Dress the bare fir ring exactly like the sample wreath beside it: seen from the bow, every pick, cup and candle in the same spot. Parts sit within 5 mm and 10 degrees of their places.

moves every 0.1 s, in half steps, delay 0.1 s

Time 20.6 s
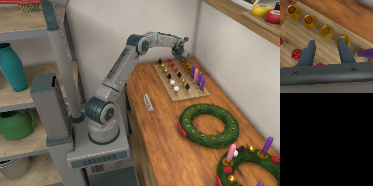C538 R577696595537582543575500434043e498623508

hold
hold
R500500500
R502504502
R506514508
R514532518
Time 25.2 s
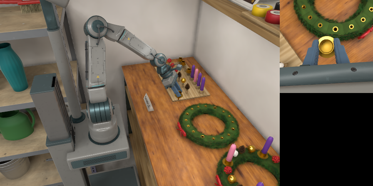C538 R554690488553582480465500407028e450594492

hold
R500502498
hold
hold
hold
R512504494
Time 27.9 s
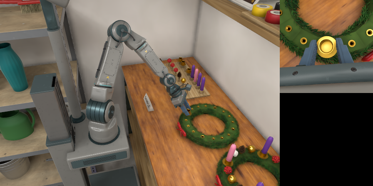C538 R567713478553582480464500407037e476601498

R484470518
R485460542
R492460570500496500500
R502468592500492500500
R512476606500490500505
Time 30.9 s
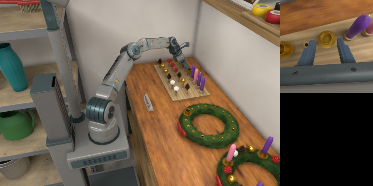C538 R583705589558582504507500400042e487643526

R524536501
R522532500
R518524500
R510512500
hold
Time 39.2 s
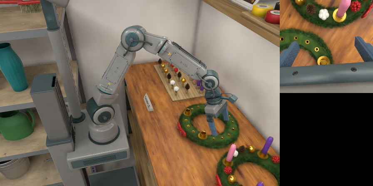C538 R591680417529592475435500424110e496593460

R547430437514500516500
R549428437514500516500
R547430437512500514500
R547434439510498510500
R537446449506498508500
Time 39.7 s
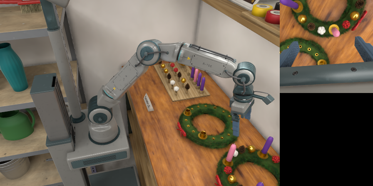C538 R603661400516598486435500424110e512602446

R525462465504500504500
R516480482
R506490494
hold
hold
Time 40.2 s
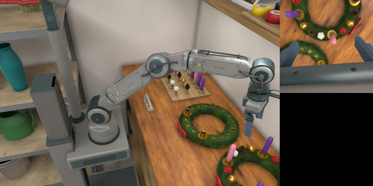C538 R607654394513599489435500424110e521611436

hold
hold
hold
R502500502
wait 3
R494502514
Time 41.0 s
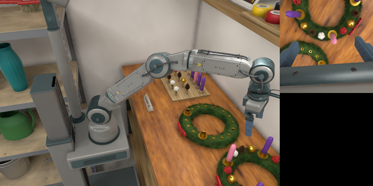C538 R608654394513598489435500424110e521611436

R489508532500498500500
R479514560500496500500e469466553
R470520583498492500460
R466524601498484498460
R462524607498478498460
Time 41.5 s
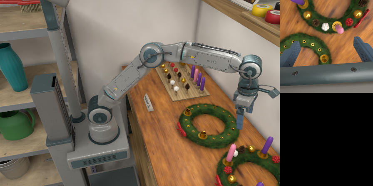C538 R603658408514598489439500421090e515604445

R462526607498474498473
R464526609498470498500
R464526609500466498500
R464526609500464498500
R464526607500466498500
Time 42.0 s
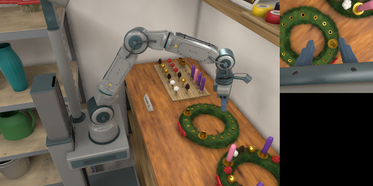C538 R593665436519598492462500408047e498594456

R464528609500466496500
R462528609500466496500
R462526609500466498500
R464526609500466498500
R464528609500466496500
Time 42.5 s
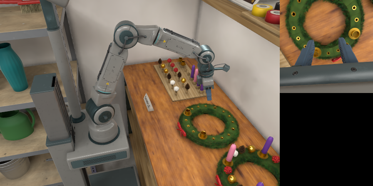C538 R584672464523597498492500400047e487589460

R462528609500466496500
R462526609500466498500
R464526609500466498500
R464528609502466498500
R462528609502466496500e493506528
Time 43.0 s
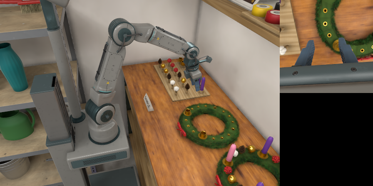C538 R574679493526596505523499403047e482588464

R464528609502466496500
R464526611502464498500
R464528609502464498500
R462528609502466498500
R462526609504466496500
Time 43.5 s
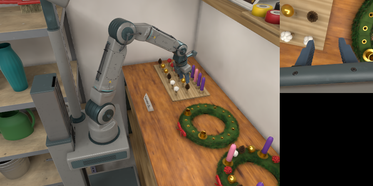C538 R564687522525596515552500415047e482590472

R462526609504466496500
R464528609504466498500
R462528611502466498500
R462528609502466498500
R462526609504470498500
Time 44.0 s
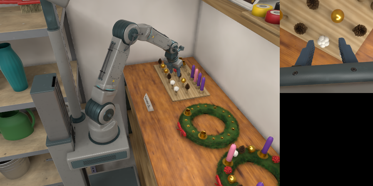C538 R554694550521595524575500434047e485595482

R464526607504476498500
R464528603502484500500
R466524595502488500500e497538560
R476518573e493530548
R485510546e495520530
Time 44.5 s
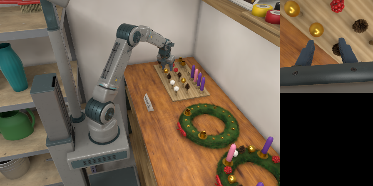C538 R545701577517594529586500449047e487604496

R494506518e498510512
Re500504502
R500500500
hold
R500500500
R500510502
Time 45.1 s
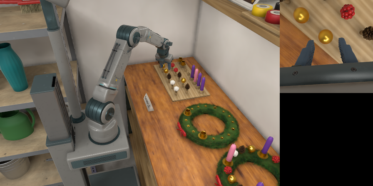C538 R543702581517594530586500448047e487607500

R502520506
R506534512
R508540516
R508536514
R504526508
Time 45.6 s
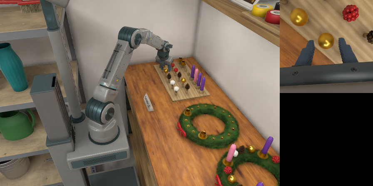C538 R544708583517594530586500448047e489611503

R502514502
hold
hold
R500500500500500500484
hold
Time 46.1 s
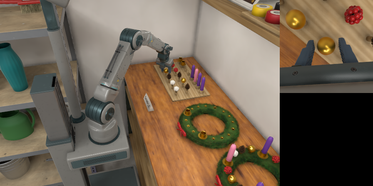C538 R545712584517594530586500448047e490613505

hold
hold
R500496500
R500486500500500500497
R500470500
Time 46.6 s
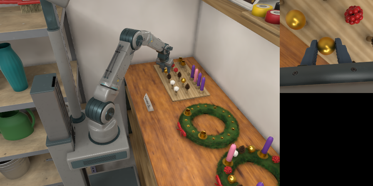C538 R545712584517594530586500448033e490613505

R500450500
R500436496
R502428486
R505424470500498500500
R507432450500494500500
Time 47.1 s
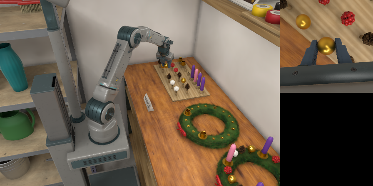C538 R545699583518594530586500448033e487608501

R508444432500492500500
R512458412500492500500
R514470398500490500500
R516484390498488500500
R516494390498488500500
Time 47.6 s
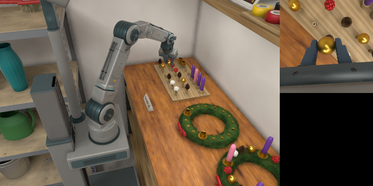C538 R548685564516594531589500454033e485597484

R514502390500488502500
R514508390500488502500
R515512388500488500500
R514514390500488500500
R514516390500488500500
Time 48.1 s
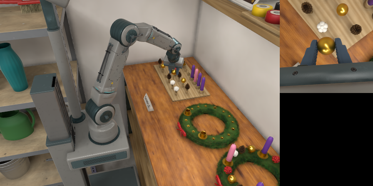C538 R552686535512594532593500464033e484590467

R514518390498488500500
R516520390498488500500
R514520390500488500500
R514518390500488500500e503496470
R514518390500488500500
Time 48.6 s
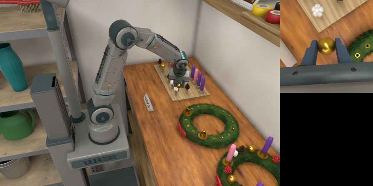C538 R556691507509594534597500475033e484587455

R516518392498488500500
R516520390498488502500
R516518390500488500500
R514518390500490500500
R514518394500492500500
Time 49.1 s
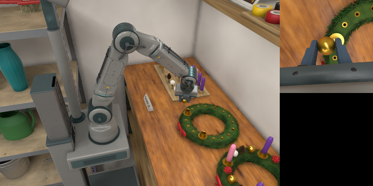C538 R560695478505594534599500486033e487588447

R514518404
R510512430
R505508454
R502504480498498500500
hold
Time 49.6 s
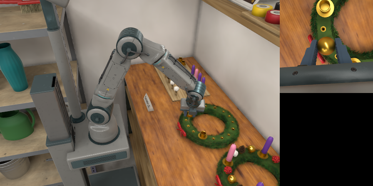C538 R563699456504594535599500489033e492589440

hold
hold
R500510500
R500522498
R502530498
